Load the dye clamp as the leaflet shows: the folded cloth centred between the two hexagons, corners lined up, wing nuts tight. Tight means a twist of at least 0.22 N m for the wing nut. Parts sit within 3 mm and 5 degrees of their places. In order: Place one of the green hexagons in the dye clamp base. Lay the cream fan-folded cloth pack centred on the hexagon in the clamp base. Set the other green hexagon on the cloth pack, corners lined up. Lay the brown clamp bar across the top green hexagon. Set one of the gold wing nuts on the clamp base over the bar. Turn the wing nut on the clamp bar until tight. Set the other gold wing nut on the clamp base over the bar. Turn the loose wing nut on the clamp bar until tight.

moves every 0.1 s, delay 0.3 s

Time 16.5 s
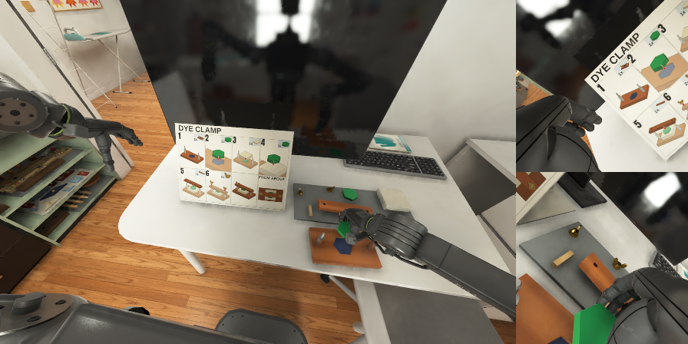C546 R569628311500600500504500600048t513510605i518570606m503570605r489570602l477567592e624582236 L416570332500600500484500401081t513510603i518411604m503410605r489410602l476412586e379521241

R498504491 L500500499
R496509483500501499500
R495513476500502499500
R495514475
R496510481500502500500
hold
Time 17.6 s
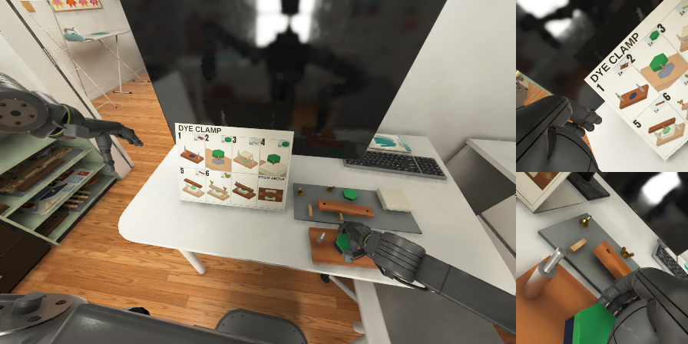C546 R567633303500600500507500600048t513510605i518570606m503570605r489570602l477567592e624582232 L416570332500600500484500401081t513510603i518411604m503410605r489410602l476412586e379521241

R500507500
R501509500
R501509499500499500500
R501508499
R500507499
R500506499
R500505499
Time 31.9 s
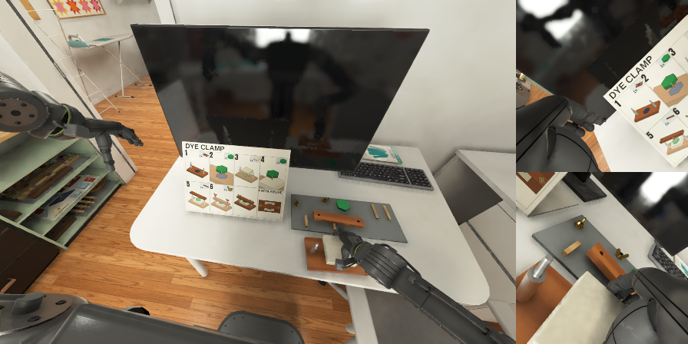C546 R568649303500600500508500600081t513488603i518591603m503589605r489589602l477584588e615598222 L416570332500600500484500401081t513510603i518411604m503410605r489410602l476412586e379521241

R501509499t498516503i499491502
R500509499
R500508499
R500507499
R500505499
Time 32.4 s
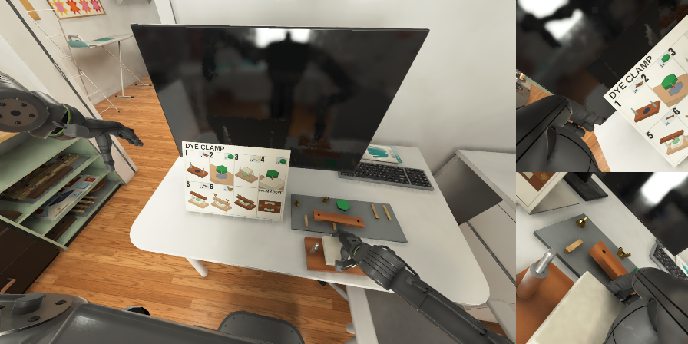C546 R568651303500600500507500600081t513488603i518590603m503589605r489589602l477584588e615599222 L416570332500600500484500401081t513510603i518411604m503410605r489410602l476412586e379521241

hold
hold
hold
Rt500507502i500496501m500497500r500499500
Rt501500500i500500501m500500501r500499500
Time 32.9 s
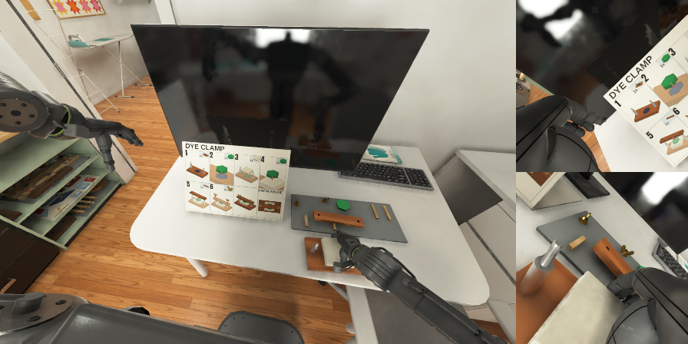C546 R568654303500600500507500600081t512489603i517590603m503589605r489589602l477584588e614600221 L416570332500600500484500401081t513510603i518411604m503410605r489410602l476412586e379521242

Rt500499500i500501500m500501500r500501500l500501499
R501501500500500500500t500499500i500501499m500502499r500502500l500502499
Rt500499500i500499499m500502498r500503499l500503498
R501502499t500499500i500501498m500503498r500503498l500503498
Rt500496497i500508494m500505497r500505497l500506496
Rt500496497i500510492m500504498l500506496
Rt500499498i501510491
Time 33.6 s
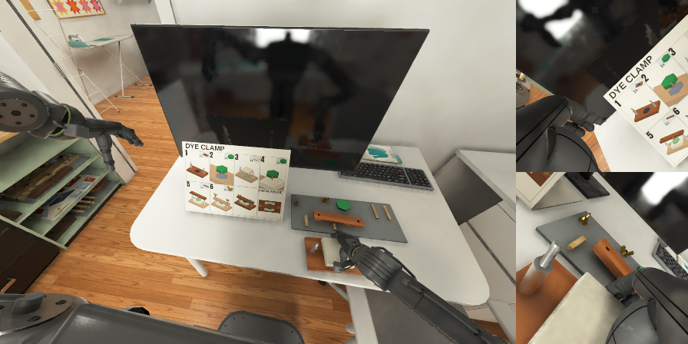C546 R568654304500600501507499600081t513484601i517593603m503591604r489591602l477586587e614600222 L416570332500600500484500401081t513510603i518411604m503410605r489410602l476412586e379521241

Rt500502500i500502498
Rt501503501i500497503l500501499
Rt500502501i500494505
R500499499i500494504
Ri500495503
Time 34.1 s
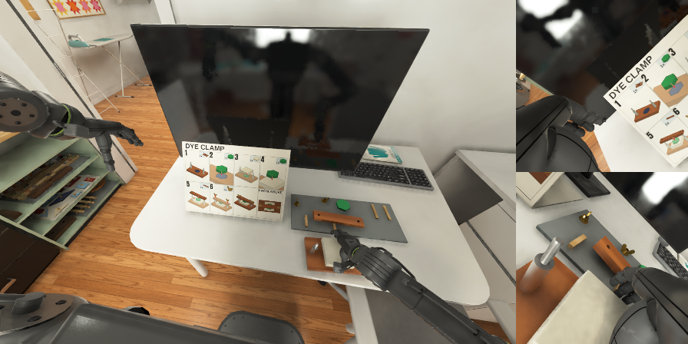C546 R568654303500600500507500600081t513481599i518603594m503596602r489596599l477592582e614600221 L416570332500600500484500401081t513510603i518411604m503410605r489410602l476412586e379521241

hold
Ri500499501
hold
hold
R500496499
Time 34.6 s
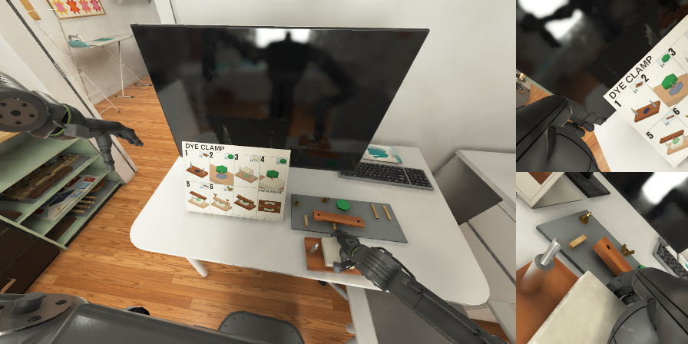C546 R568654303500600500507500600081t513483600i518595601m503596602r489596599l476593582e614600221 L416570332500600500484500401081t513510603i518411604m503410605r489410602l476412586e379521241

R500489499
R500483500
R501480501e507491506
R504480508500502500500
R510482519500505500500
R517485534500509500500
R524490548500513500500
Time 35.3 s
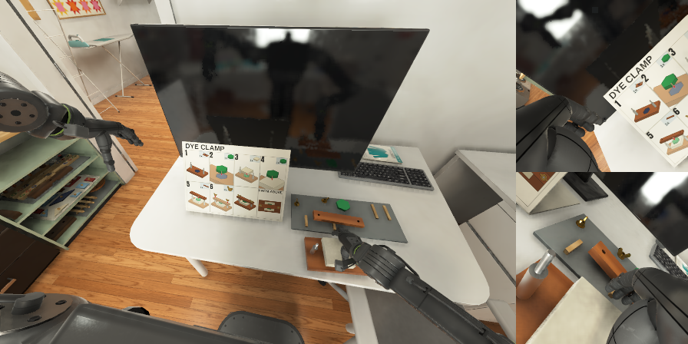C546 R568650304500600500507500600081t513483600i518595601m503596602r489596599l476593582e615599222 L416570332500600500484500401081t513510603i518411604m503410605r489410602l476412586e379521241

R528494558500515500500
R531497563500517500500
R531499564501517500500
R531501565501517500500
R531502564501517499500
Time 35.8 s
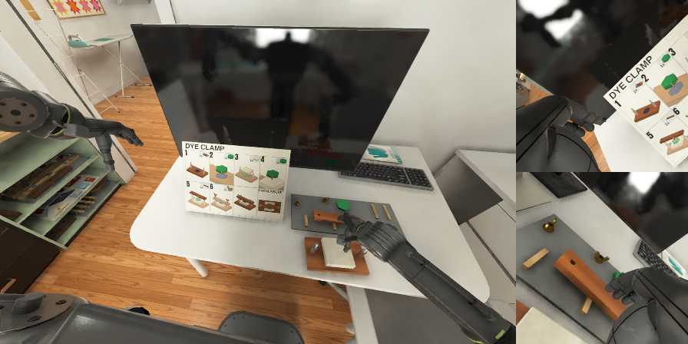C546 R575645318500600500519500598081t513483600i518595601m503596602r489596599l476593582e613601232 L416570332500600500484500401081t513510603i518411604m503410605r489410602l476412586e379521241

R530503562501516499500e475501551
R527505555501515499500e476497547
R522508544501512499500
R515508530501508499500
R509505516 L500499498
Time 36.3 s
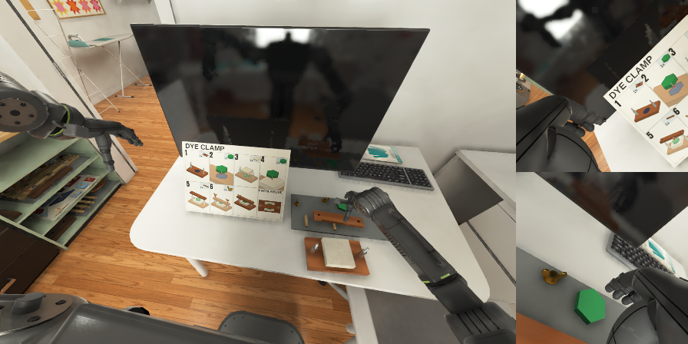C546 R587646344500600499541501591081t513483600i518595601m503596602r489596599l476593582e603605251 L416570332500600500484500401081t513510603i518411604m503410605r489410602l476412586e379521241

hold
hold
R501500500501501500500
hold
hold
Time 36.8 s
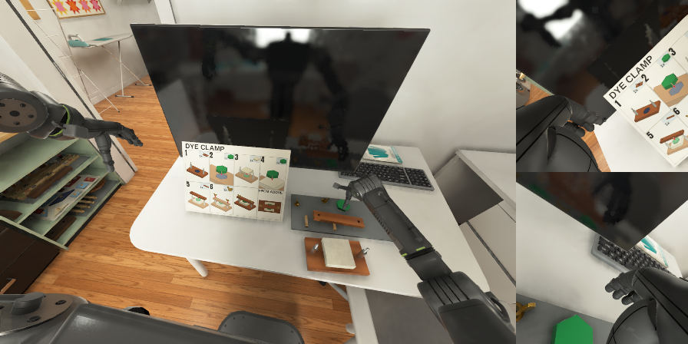C546 R593648356500600499551500586081t513483600i518595601m503596602r489596599l476593582e598604261 L416570331500600500484500401081t513510603i518411604m503410605r489410602l476412586e379521241

hold
R501506499t500505503i500493503m500495503r500495503l500495504
R502513499t500510505i500488505m500489504r500489503l500491506
R501519499500501500500t500511504i500488504m500488503r500488503l500490506
R501522499t500511503i500491502m500489501r500490501l500492505
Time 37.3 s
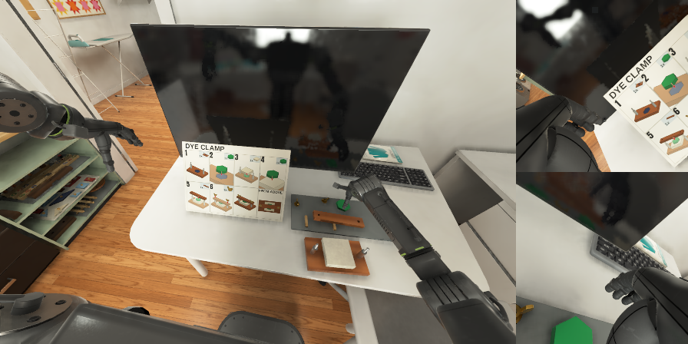C546 R593648356500600500551500586081t513483600i518595601m503596602r489596599l476593582e597604261 L416570331500600500484500401081t513510603i518411604m503410605r489410602l476412586e379521241

R501522498t500508501i500494500m500495500r500494500
R501521498m500496500r500496500
R500517498t500501500i500501500m501500500
R500513499t500504500i500498500m500498500
Rt500501500i500499500
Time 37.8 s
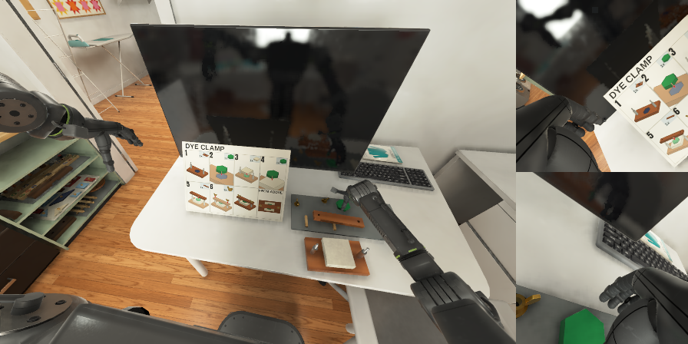C546 R593656356500600500552500585070t513498605i517580605m503581605r489581602l476581589e595606261 L416570331500600500484500401081t513510603i518411604m503410605r489410602l476412586e379521241

Rt500504500i500497500
R500501499t500499500i500501500
hold
hold
hold
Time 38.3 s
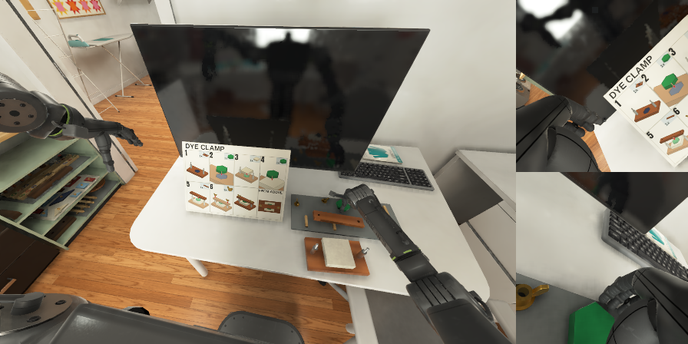C546 R593660356500600500552500585064t513502605i517578605m503579605r489580602l476581589e594607261 L416570331500600500484500401081t513510603i518411604m503410605r489410602l476412586e379521241

Rt500501500i500498500m500497500r500497500
Rt500507500i500492500m500492500r500491500l501495502
Rt500510500i500489500m500488500r500488500l501491502
Rt500510500i500490500m500493500r500494500l500490502
Rt500503500i500496500m500495500r500495500
Rt500500499i500499500m500499500r500495500l500494500
Rt500506500i500497500m500498500
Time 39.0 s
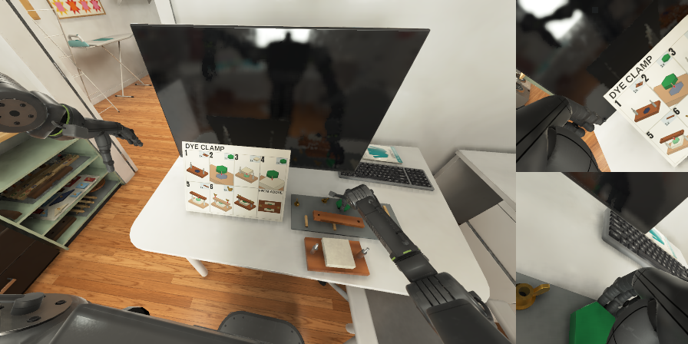C546 R593661356500600500552500585054t513506605i517572605m503572605r489572602l477576591e594607261 L416570331500600500484500401081t513510603i518411604m503410605r489410602l476412586e379521241

Rt501513499i500494499m500497499
R501498499t501515499i500493499m500496499
R501493499t501516498i500491499m500494499r500499500l500499500
R500485499m500493499r500497500l500497500
R499474497500499500500t500515498i500490499
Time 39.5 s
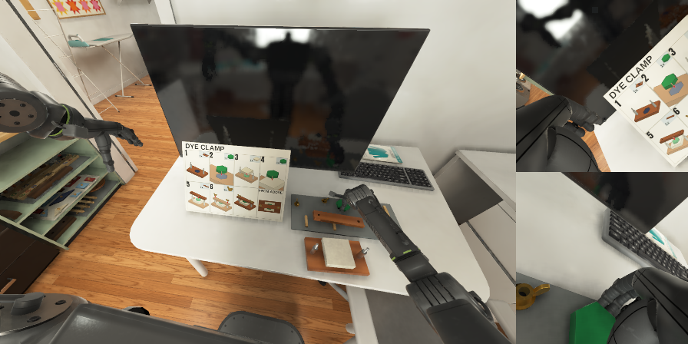C546 R593661356500600500552500585049t513508605i517569605m503569606r489565602l477566592e594607261 L416570331500600500484500401081t513510603i518411604m503410605r489410602l476412586e379521241

R497465492500498500500
R491461479500495500500
R484462465500491500500e526494472
R477470451500488500500e529495462
R473479443500485500500
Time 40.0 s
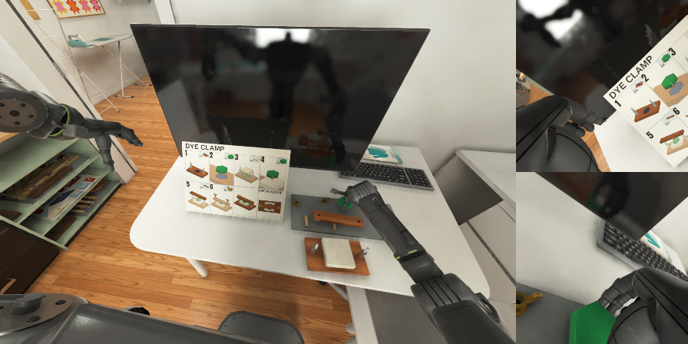C546 R593654355500600500552500586047t513509604i518568605m503569605r489563602l477564592e596606260 L416570331500600500484500401081t513510603i518411604m503410605r489410602l476412586e379521241

R470487438499484501500
R469492436499484501500
R469496435499484501500
R469498436499484501500
R470499437499484501500
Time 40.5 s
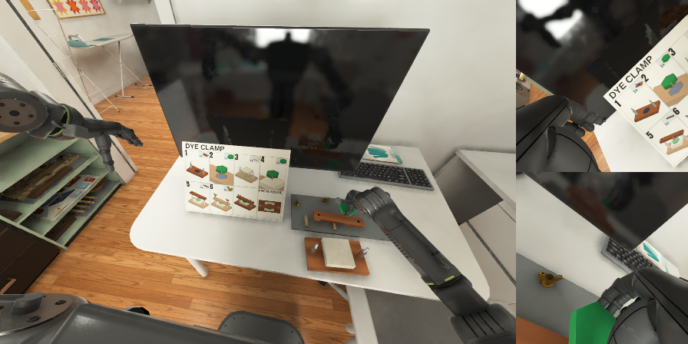C546 R585642338501600502538498593047t513509604i518568605m503568605r489563602l477563592e606604246 L416570331500600500484500401081t513510603i518411604m503410605r489410602l476412586e379521241

R471501441498485500500e518481465
R476504450499487500500e514483472
R481507461499490501500
R488507475499493501500
R494504486
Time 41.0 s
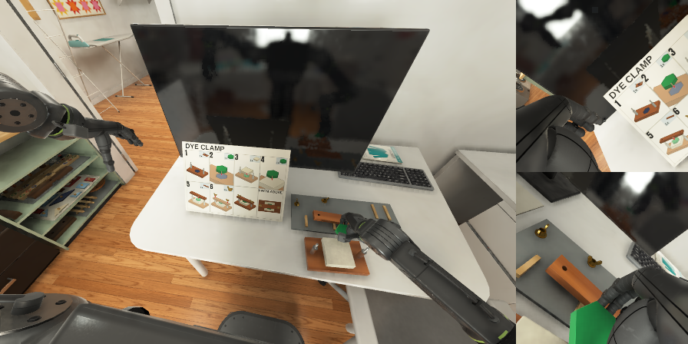C546 R573641314501600502517498598047t513509604i518568605m503568605r489563602l477563592e614600229 L416570332500600500484500401081t513510603i518411604m503410605r489410602l476412586e379521241

hold
hold
hold
hold
R500503499500499500500
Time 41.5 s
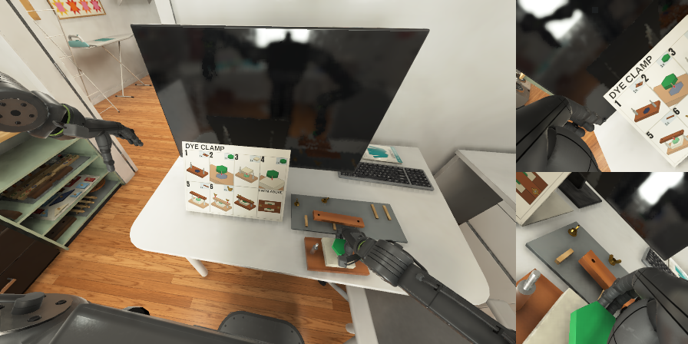C546 R568643304500600501508499600047t513509604i518568605m503568605r489563602l477563592e617596223 L416570332500600500484500401081t513510603i518411604m503410605r489410602l476412586e379521241

R500506499
R500509499500498500500
R500510499
R500510499
R500510499
R500508499
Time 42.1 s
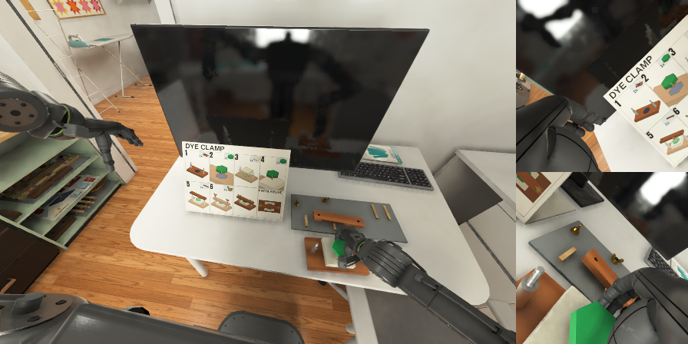C546 R568645303500600500507500600047t513509604i518568605m503568605r489563602l477563592e617596223 L416570332500600500484500401081t513510603i518411604m503410605r489410602l476412586e379521241

R500506499
hold
hold
Rt499516498
hold
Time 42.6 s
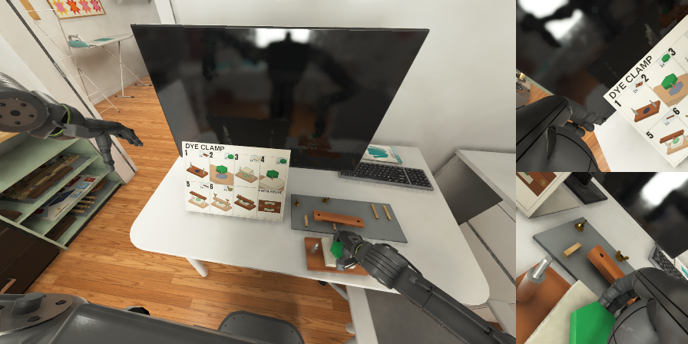C546 R568649303500600500506500600047t513509604i518568605m503568605r489563602l477563592e616598222 L416570332500600500484500401081t513510603i518411604m503410605r489410602l476412586e379521241

Rm501493499r501498499
hold
Rt500512499i500493499m500495499
R500500499t500504500i500498500m500498500r500500501
Rt500499500i500501500m499501500r499501501l500501500
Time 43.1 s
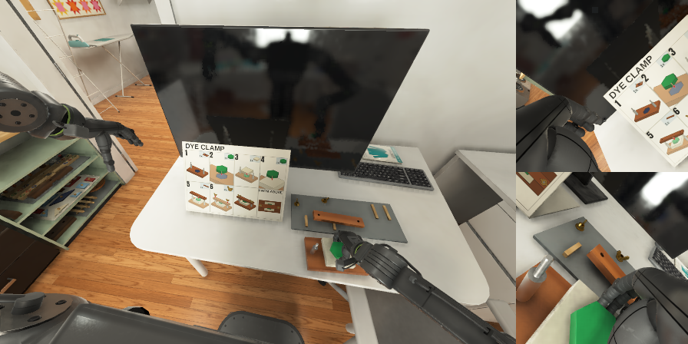C546 R568649304500600501506499600047t512508604i518568605m504568605r489562602l477563592e616598222 L416570332500600500484500401081t513510603i518411604m503410605r489410602l476412586e379521241

R500499499t500499500i500502500m500502500r499502500l500502500
R500498499t500499500i500502500m500502500r500503500l500503500
R500493500t500498500i500503500m500503500r500503500l500503500
R501487502t500495500i500506500m500506500r500507500l500507500
R505482510500501501500t500494500i500507500m500507500r500513500l500512499
R510481519500502502500t500496500
R516483533500503503500
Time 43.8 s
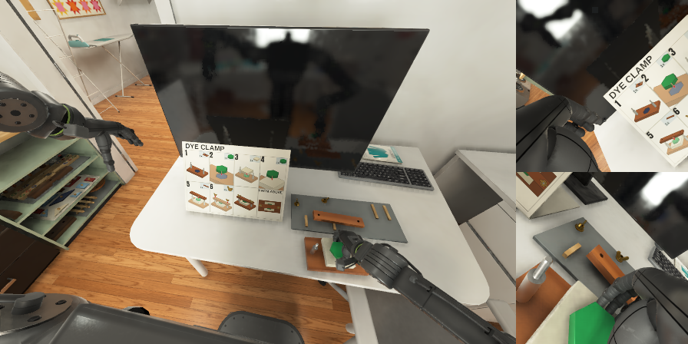C546 R568648304500600500506500600054t512505604i518571605m503572605r489566602l477567592e616598222 L416570332500600500484500401081t513510603i518411604m503410605r489410602l476412586e379521241

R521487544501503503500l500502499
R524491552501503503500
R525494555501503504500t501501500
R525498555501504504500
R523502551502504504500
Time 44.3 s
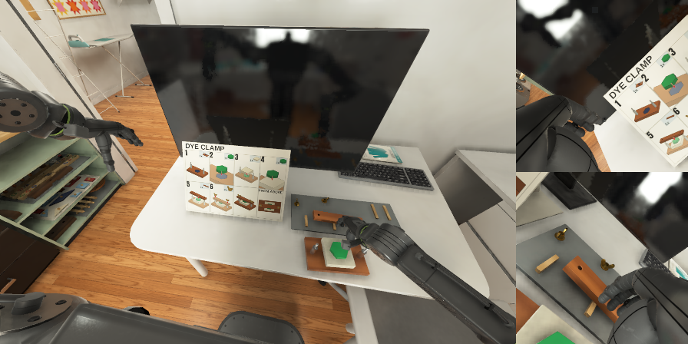C546 R573642315497600500509500600065t512500604i518577605m503578605r489578602l477578591e616597228 L416570332500600500484500401081t513510603i518411604m503410605r489410602l476412586e379521241

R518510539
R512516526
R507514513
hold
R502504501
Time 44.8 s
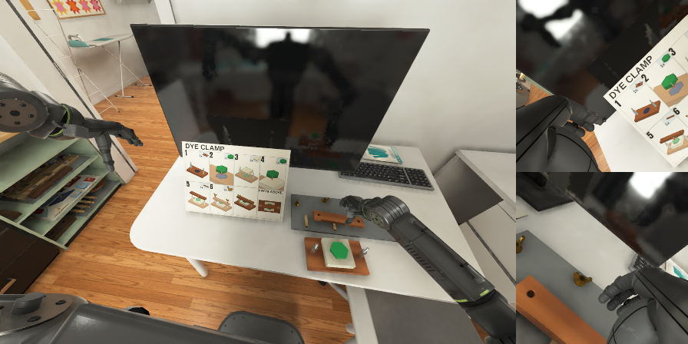C546 R581643334492600501513500599064t513501604i518577605m503578605r489578602l477576591e612600240 L416570332500600500484500401081t513510603i518411604m503410605r489410602l476412586e379521241

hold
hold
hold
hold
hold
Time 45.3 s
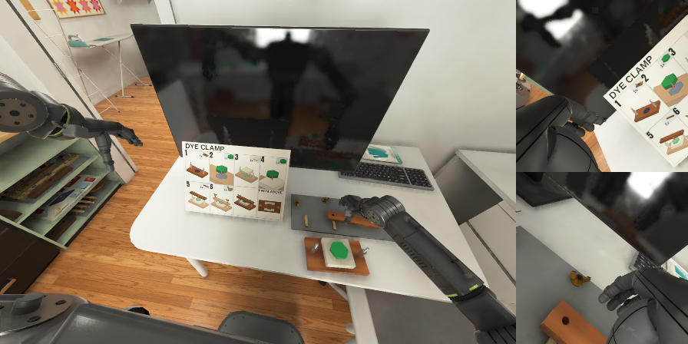C546 R582646337492600502513499599064t513501604i518577605m503578605r489578602l477576591e610601243 L416570332500600500484500401081t513510603i518411604m503410605r489410602l476412586e379521241

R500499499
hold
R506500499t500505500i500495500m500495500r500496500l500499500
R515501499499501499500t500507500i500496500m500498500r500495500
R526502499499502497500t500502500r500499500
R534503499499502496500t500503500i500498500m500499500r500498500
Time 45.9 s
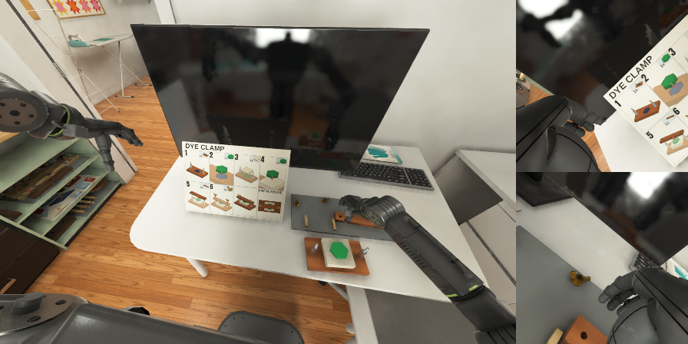C546 R582646337492600502513499599064t513501604i518577605m503578605r489578602l477576591e610601242 L416570332500600500484500401081t513510603i518411604m503410605r489410602l476412586e379521241

R538504499499502496500t499500500i500499500m500498500l499503499
R539506499499503496500
R537512499499503496500t500499500
R530520499m500499500
R522526499500501497500
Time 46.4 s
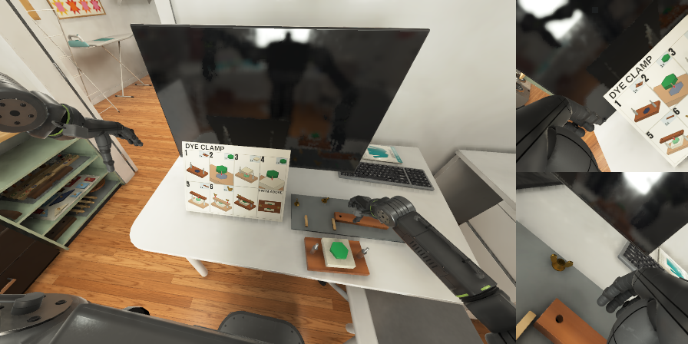C546 R594647337496600501515500599054t513507604i518573605m503574605r489574602l478572592e612599241 L416570332500600500484500401081t513510603i518411604m503410605r489410602l476412586e379521241

R513527499
R506524499l499503499
R502518499
R501512499
R500507499l499503499
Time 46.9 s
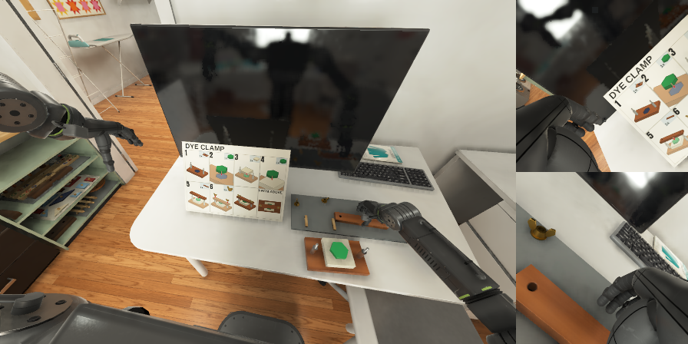C546 R604656337500600500518500598054t513506604i518573605m503573605r489573602l478573592e612599241 L416570332500600500484500401081t513510603i518411604m503410605r489410602l476412586e379521241

hold
hold
hold
hold
Rt500506500i500494500m500494500r500495500l500497500
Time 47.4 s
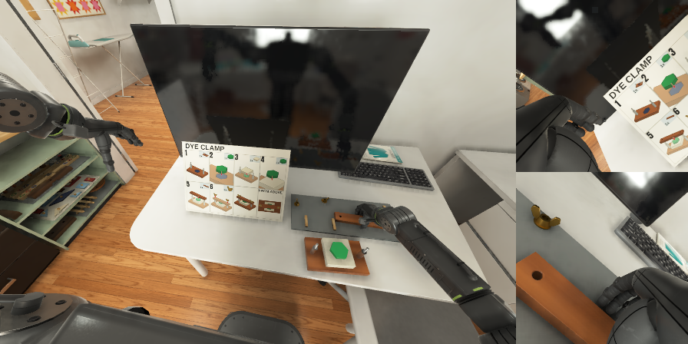C546 R604660337500600500518500598054t513506604i518573605m503573605r489573602l477573592e611601241 L416570332500600500484500401081t513510603i518411604m503410605r489410602l476412586e379521241

Rt500512500i500488500m500489500r500489500l500491500
Rt500512500i500488500m500488500r500488500l500491499
Rt500501500i500499500m500498500r500494500
Rt500506499i500498499m500500499r500496500l499497499
Rt501516497i499494499m500498499
Rt502523495i499489498m500495499r501496499
Rt501520495m500495499r501495499
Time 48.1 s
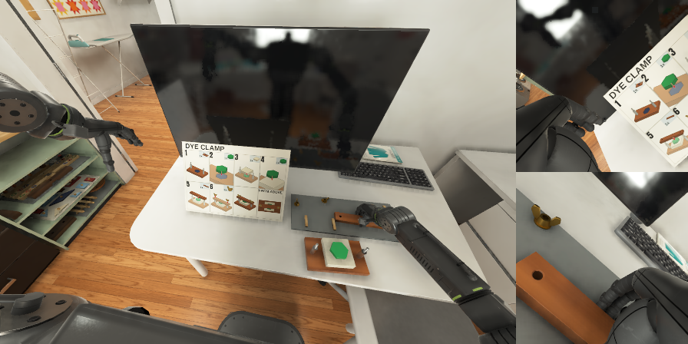C546 R604660337500600500518500598036t513514605i518563605m503563606r489563603l477563592e611601241 L416570332500600500484500401081t513510603i518411604m503410605r489410602l476412586e379521241

R500496500t501521494i500487497m500493498l500497500
R500490500i500486497
R500479499e508490500
R500468498m500493499
R496457495
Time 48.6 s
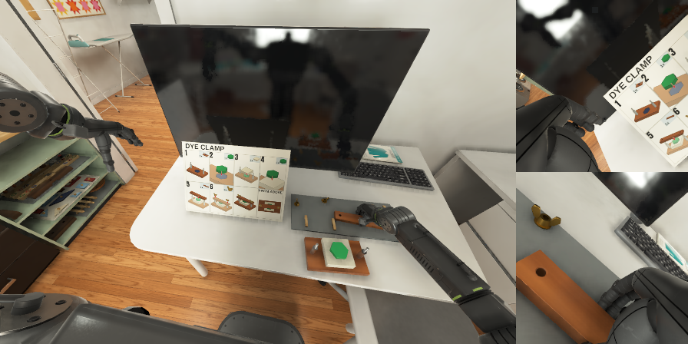C546 R604660337500600500518500598033t514517604i517563605m503563605r489562603l476560592e611601241 L416570332500600500484500401081t513510603i518411604m503410605r489410602l476412586e379521241

R490448489
R480448480499498500500
R469454471499497500500
R460464462499496501500
R454474457500496501500
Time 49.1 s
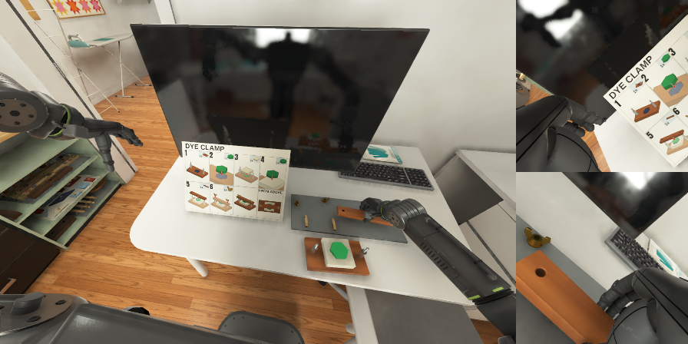C546 R603648336500600500518499598033t513517604i517562605m503562605r490562603l476559592e615596240 L416570331500600500484500401081t513510603i518411604m503410605r489410602l476412586e379521241

R451482454500496501500t499522494r500496499
R449488452500496501500
R450493452499496500500
R451497453499496501500
R458503460499496501500
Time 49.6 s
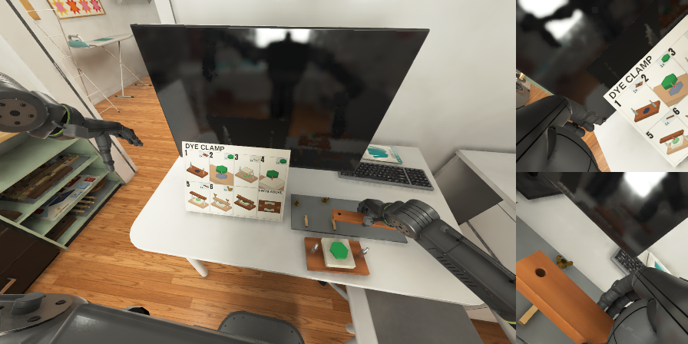C546 R588634323500600501513499599033t513517604i517562605m503562605r489561603l476559592e620590232 L416570332500600500484500401081t513510603i518411604m503410605r489410602l476412586e379521241

R468512469
R479514480
R489511489
hold
hold
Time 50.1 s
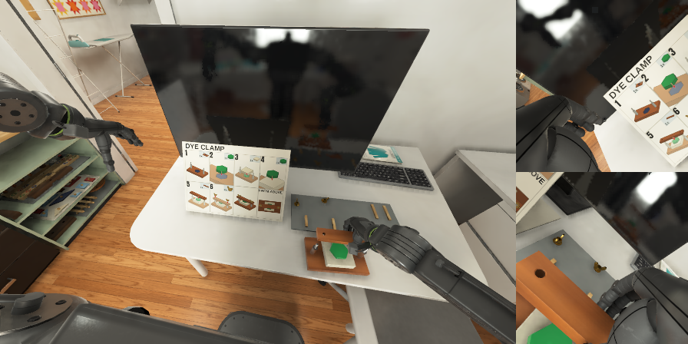C546 R571633306500600500508500600033t513517604i517562605m503562605r489562602l476559592e620592226 L416570332500600500484500401081t513510603i518411604m503410605r489410602l476412586e379521241

hold
hold
hold
R500501499500497500500
R500503499500495500500
R500504498
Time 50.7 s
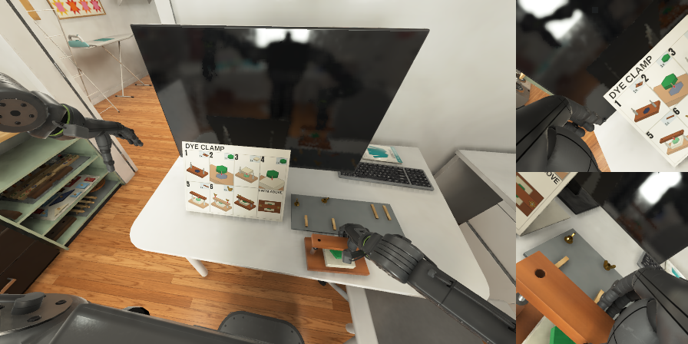C546 R568636303500600500508500600033t513517604i517562605m503562605r489562602l476559592e619593225 L416570332500600500484500401081t513510603i518411604m503410605r489410602l476412586e379521241

R500505498
R500507499
R500509499
R500512499e499502500
R500514499
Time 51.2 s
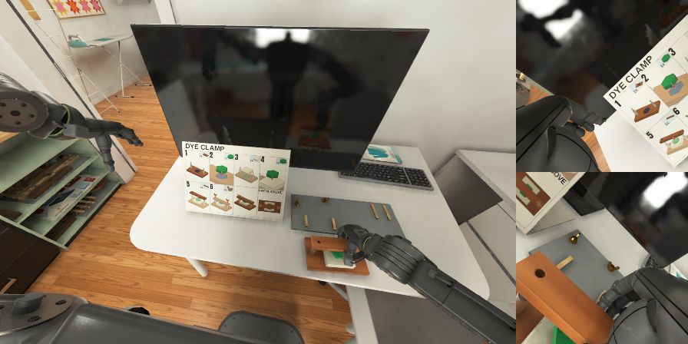C546 R568638303500600500504500600033t513517604i517562605m503562605r489562602l476559592e619593224 L416570332500600500484500401081t513510603i518411604m503410605r489410602l476412586e379521241

R501514499
R500513499
R500511499
R500509499
hold
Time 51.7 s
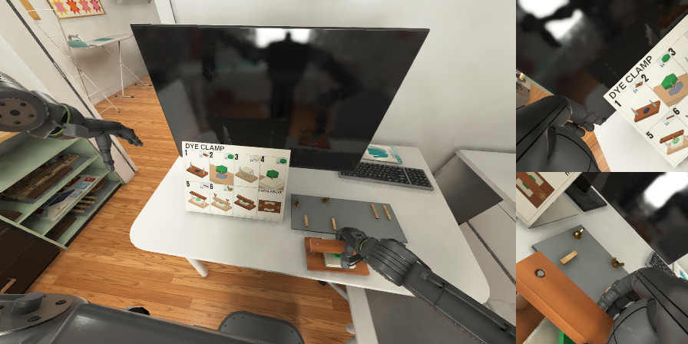C546 R568643303500600500504500600033t513517604i517562605m503562605r489562602l476559592e619594224 L416570332500600500484500401081t513510603i518411604m503410605r489410602l476412586e379521241

hold
hold
Rt499517496i500491498m501495498r500497499
R500499499t500506499i500497499m500498499r500499500
Rt500499500i500501500m500501500r500501500l500501500
R500497499t500499500i500501500m500501500r500501500l500502500
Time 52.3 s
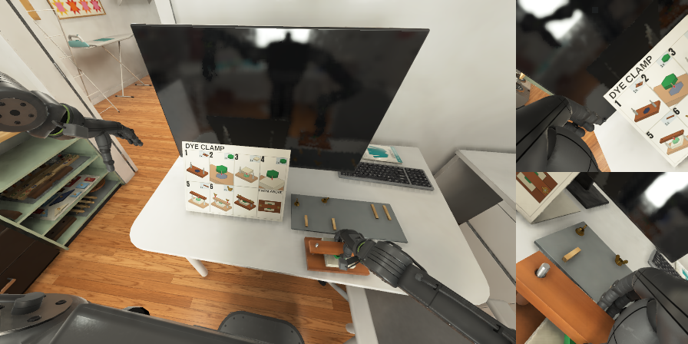C546 R568645303500600500504500600033t513517604i517562605m503562605r489561602l476559592e618595224 L416570332500600500484500401081t513510603i518411604m503410605r489410602l476412586e379521241

R500492499t500499500i500502500m500502500r500502500l500503500
R501486501t500498500i500502500m500503500r500503500l500503500
R502480509500498500500t500494500i500505500m500506500r500507500l500507500
R503478519500497499500t500493500i500506500m500506500r500508500l501509500
R505482536500494500500t500495500
R506489549500492500500t500498500r501502500l501504500
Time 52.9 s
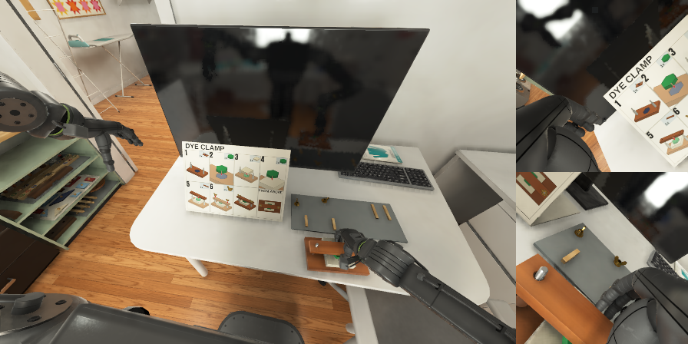C546 R568643303500600500503500600039t513513604i517565605m503565605r489565602l476562592e618594225 L416570332500600500484500401081t513510603i518411604m503410605r489410602l476412586e379521241

R507496559501490500500l500503500
R508500563501490500500
R508503564501490500500
R508506564501490500500
R508508564501490500500
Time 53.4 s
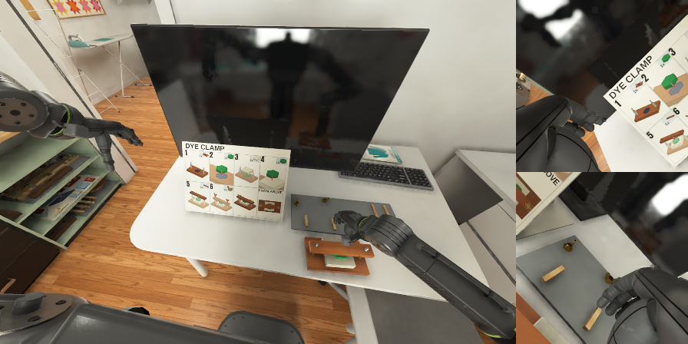C546 R569638318500600499495501600050t513508604i518570605m503570605r490571602l477571592e616596234 L416570332500600500484500401081t513510603i518411604m503410605r489410602l476412586e379521241

R508509564502490500500
R508511562502490500500
R508513558502491500500
R506517545501493499500
R504519532501495499500
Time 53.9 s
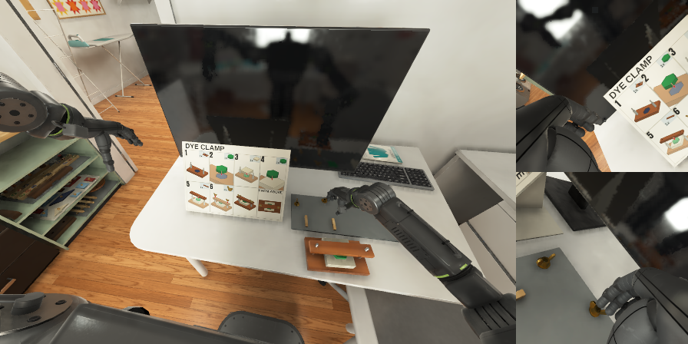C546 R572641343500600499481501598050t513508604i518570605m503570605r490571602l477572592e608599253 L416570332500600500484500401081t513510603i518411604m503410605r489410602l476412586e379521241

R502515517
R502509507
hold
hold
hold
